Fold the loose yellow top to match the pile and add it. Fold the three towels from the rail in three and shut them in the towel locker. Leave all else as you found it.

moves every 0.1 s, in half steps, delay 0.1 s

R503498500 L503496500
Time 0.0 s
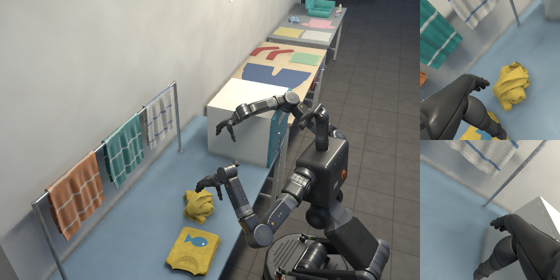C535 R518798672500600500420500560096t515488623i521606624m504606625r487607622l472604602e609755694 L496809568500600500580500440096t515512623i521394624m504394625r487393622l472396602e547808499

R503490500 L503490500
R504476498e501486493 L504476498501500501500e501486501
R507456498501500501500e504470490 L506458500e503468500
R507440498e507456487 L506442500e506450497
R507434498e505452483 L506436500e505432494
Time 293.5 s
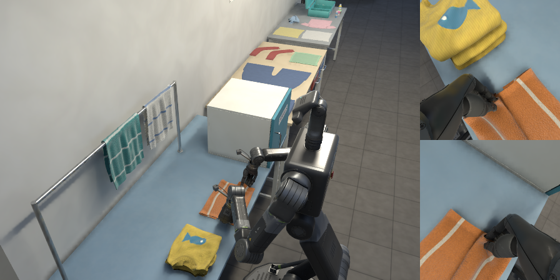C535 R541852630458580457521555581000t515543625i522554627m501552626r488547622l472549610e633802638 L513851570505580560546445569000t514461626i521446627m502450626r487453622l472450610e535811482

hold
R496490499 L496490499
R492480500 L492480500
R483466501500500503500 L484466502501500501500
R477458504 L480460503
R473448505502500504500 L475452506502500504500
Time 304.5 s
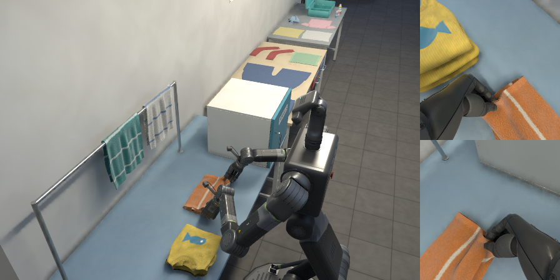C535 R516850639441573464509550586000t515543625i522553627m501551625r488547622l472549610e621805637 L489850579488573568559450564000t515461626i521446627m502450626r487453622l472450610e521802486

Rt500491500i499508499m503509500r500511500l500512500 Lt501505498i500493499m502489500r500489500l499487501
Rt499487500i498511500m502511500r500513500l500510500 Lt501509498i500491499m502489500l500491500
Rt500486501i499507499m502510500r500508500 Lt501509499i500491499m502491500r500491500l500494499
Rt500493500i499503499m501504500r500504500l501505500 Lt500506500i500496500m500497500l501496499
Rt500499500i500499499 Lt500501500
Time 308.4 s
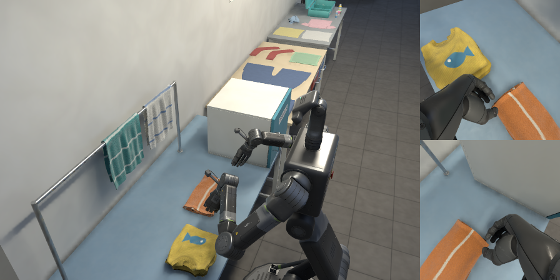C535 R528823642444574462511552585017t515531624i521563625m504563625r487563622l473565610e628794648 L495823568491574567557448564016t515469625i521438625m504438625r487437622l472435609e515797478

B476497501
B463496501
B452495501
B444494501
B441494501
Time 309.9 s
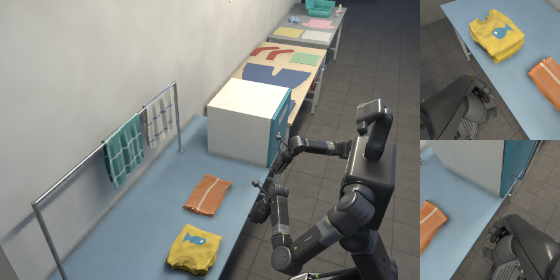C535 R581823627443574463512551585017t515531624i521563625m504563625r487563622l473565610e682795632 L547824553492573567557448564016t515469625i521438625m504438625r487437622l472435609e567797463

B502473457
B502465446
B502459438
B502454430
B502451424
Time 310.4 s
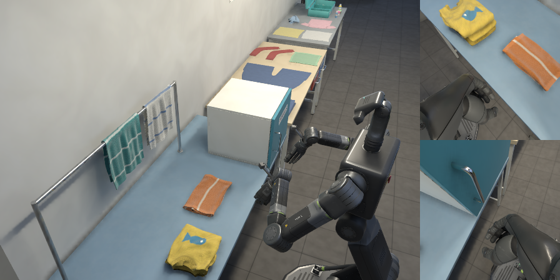C535 R608823652438574474526552581017t515531624i521563625m504563625r487563622l473565610e704794638 L561823585503573568567448553016t515469625i521438625m504438625r487437622l472435609e565797488

B502450421
B502449420
B502449421
B502450424
B502454429
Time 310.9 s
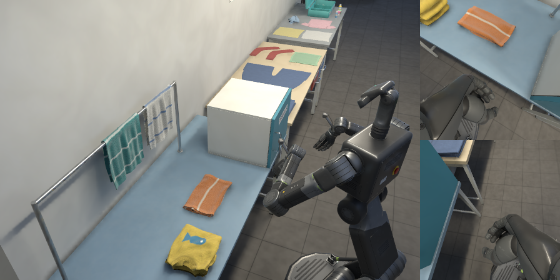C535 R664823684433574494550552569017t515531624i521563625m504563625r487563622l473565610e755794641 L599823635524574563580448530016t515469625i521438625m504438625r487437622l472435609e574797546

B502459436
B502465445
B502472456
B502479467
B502487480
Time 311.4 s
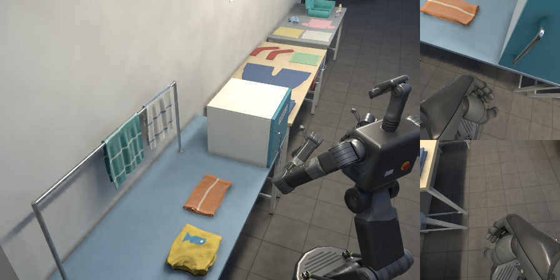C535 R701823694432573507562552559017t515531624i521563625m504563625r487563622l473565610e782795635 L628823658535574558585449514016t515469625i521438625m504438625r487437622l472435609e586797575

hold
hold
hold
hold
hold
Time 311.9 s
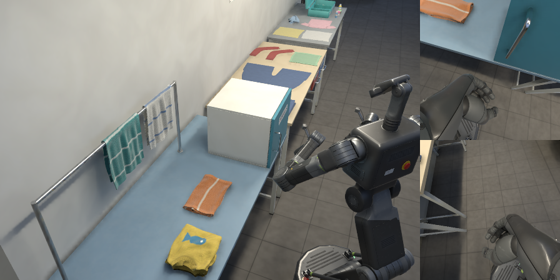C535 R703823695433574508563552558017t515531624i521563625m504563625r487563622l473565610e784794635 L629823660536574557585448513016t515469625i521438625m504438625r487437622l472435609e587797577

hold
hold
hold
hold
R491494497506496500500t500499500r500501500 L490496493500502503500
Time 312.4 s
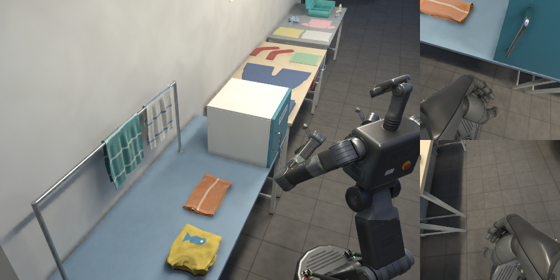C535 R704823695433574507563552558017t515531624i521563625m504563625r487563622l473565610e784794634 L630823660536574557585448513016t515469625i521438625m504438625r487437622l472435609e588797578

R487492496508494500500t500498500i500502500m500502500r500503500l500502500 L481494488497506506500
R477488495516488501500 L467490480495510511500
R472486495520486499500t500497500i500503500m500503500r500503500l500503500 L458488474495514514500
R463484493524482501500t500497500i500503500m500503500r500503500l500503500 L450486469495516517500
R457482490527480501500t500497500 L447486469494518519500
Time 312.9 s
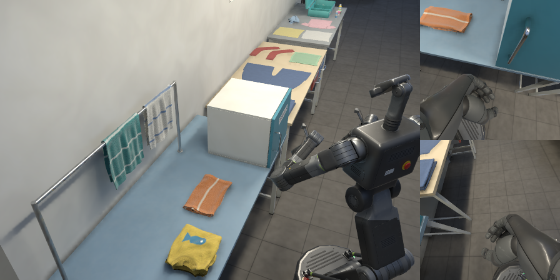C535 R700821695432573510558545568022t515528624i521565625m504565625r487566622l473568610e784795634 L624822656534578552589456508016t515469625i521438625m504438625r487437622l472435609e584794575

R453482489527480501500t500497500i500503500m500503500r500503500l500503500 L445486468494520521500e455464472
R450482489530480500500 L447488469494520521500e457462470
R449484490530480500500t500496500i500504500m500504500r500504500l500504500 L447490469492518520500e459462467
R447484489530480500500t500497500i500502500m500502500r500502500 L447488472492518520500
R444484489527480501500t500495500i500504500m500504500r500504500l500504500 L447490472492518520500
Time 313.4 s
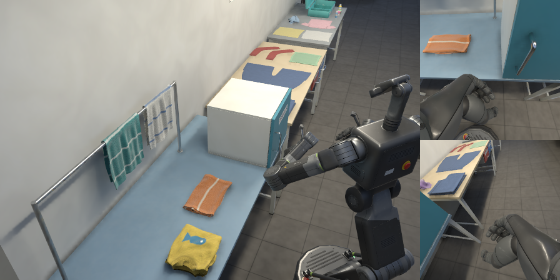C535 R688817693430570515545527585031t515524624i521570625m504570625r487571622l473573610e781797633 L611819648528586543596471496016t515469625i521438625m504438625r487437622l472435609e574786568

R443484488527480501500t500497500i500502500r500502500 L450492472494520521500
R443484488527478501500t500496500i500504500m500505500r500504500l500504500 L451492473494520521500
R442486486528480502500m500502500r500502500l500502500e477514504 L451492476494520521500t500501500m500499500l500499500
R439486486526484502500t500497500i500504500m500503500r500503500l500503500e470518502 L453494477492518520500
R437488488520488505500 L454498479492516520500t500502500i500498500m500498500r500498500l500498500
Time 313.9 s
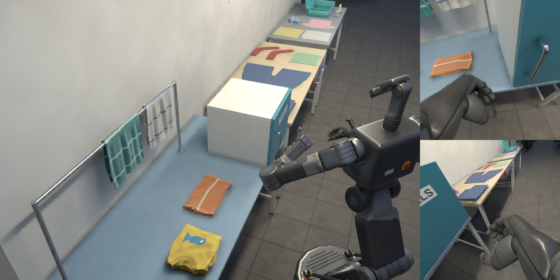C535 R674814690427565518529506595041t514519624i521575625m504575625r487575622l473577610e775801633 L598818642518592534597488481017t515469625i521438625m504437625r487437622l472435609e567779559

R435488488513496509500 L454498479494516519500
R434490485507502512500 L454500479494518519500t500502500i500498500m500498500l500498500
R430490481505504513500e430534487 L454498479494518519500t500502500i500498500m500498500r500498500l500498500
R427490481505504513500e429530488 L457498479494516519500i500498500
R424490481505504513500e423528485 L457498482495516517500t500502500i500497500m500498500r500497500l500498500
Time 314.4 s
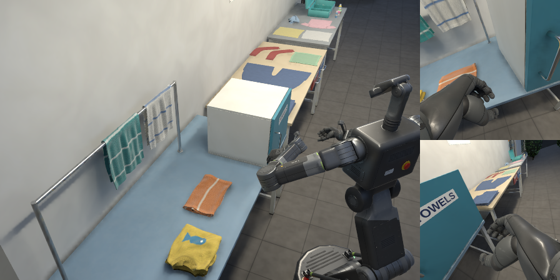C535 R657811686422558523527499596044t514517624i521577625m504577625r487577622l473579610e762808631 L586818636508596526594501467022t515472625i521435625m504434625r487434622l472432609e562772551

R422490481503506514500e420526480 L458500483495516517500i500498500
R419490481503506514500e417520480 L458500483494516519500t500503500i500497500m500497500r500497500l500497500
R416490479503504514500e417516477 L460502484494516519500i500499500m500498500r500499500l500498500
R413490479505504513500e414514477 L460502484494516519500t500503500i500497500m500497500r500498500l500497500
R412492477505504513500e413510476 L461502486494518519500i500499500
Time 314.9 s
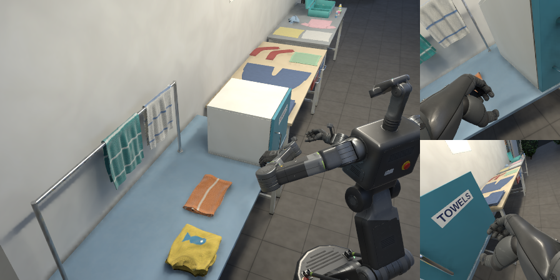C535 R637809682417548528531500595044t514517624i521577625m504577625r487577622l473579610e743814627 L575819632497598521588513455029t515475625i521431625m504431625r487431622l472429609e560765543

R410492476505506513500e413504476 L461502486494518519500t500503500i500497500m500497500r500497500l500497500
R410492476503506514500e416498476 L463504487494516519500i500499500m500499500
R413492476503504514500e420492486 L467504488495514517500t500503500i500497500m500498500r500497500l500497500
R421494478503504511500e434484509 L470504491496514516500l500499500
R437496482503502508500e451480526 L479504494496512513500t500502500i500498500m500498500l500498500
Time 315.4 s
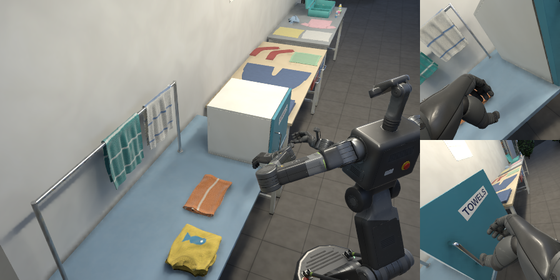C535 R615807676413538532535500594045t514517624i521577625m504577625r487577622l473579610e723814622 L566820629485597518579523442036t515479625i521428625m504428625r487427622l472425609e559760537

R453496489503502506500e463478531 L484502496496508510500
R477498495e479486519 L493500499
Re490494507
R503498500
hold
hold
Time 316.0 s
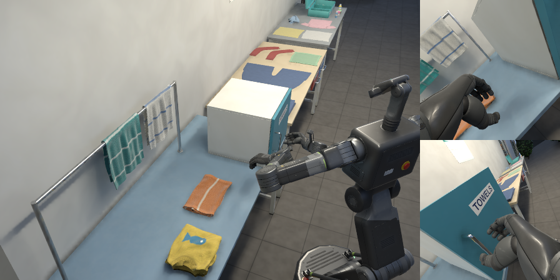C535 R607806674413535534536500593045t514517624i521577625m504577625r487577622l473579610e715811626 L562821628480597516574526438038t515480625i521427625m504426625r487426622l472424609e559758535

hold
hold
R503498503 L504496501
R506498503
hold
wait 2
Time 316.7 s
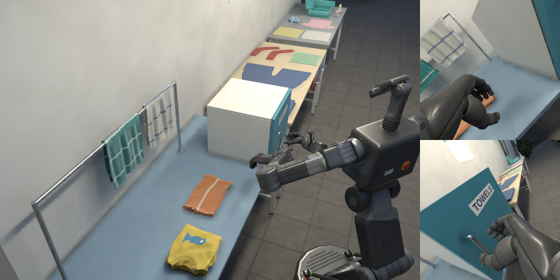C535 R607806674413535534536500593045t514517624i521577625m504577625r487577622l473579610e715811626 L563821628480597516574526438038t515480625i521427625m504426625r487426622l472424609e559759535

R500500500
R496500502e496496507
R494502503e493492513
R493502504e492490517
R490504505499500501500e492492512
R490502505e489492509
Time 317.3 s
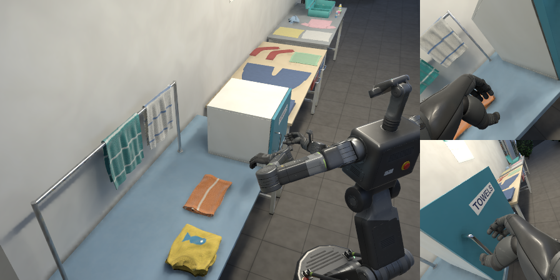C535 R606807675413535534536500593045t514517624i521577625m504577625r487577622l473579610e715810628 L563821628480597516574526438038t515480625i521427625m504426625r487426622l472424609e559758535

R490502505e489492509
R492504503e489492509 L503498500
R490502505e489492509
R490502505e489492509
R490502505e489490512
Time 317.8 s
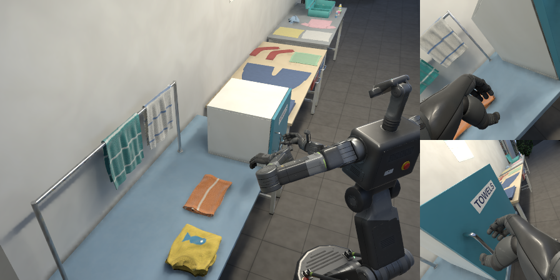C535 R603808676412534534536500593045t514517624i521577625m504577625r487577622l473579610e712808631 L563821628480597516574526438038t515480625i521427625m504426625r487426622l472424609e559759535

R492502503e489490512
R493502504e489490512
R492502503e489490512
R490504505e489490509
R490502505e488490507
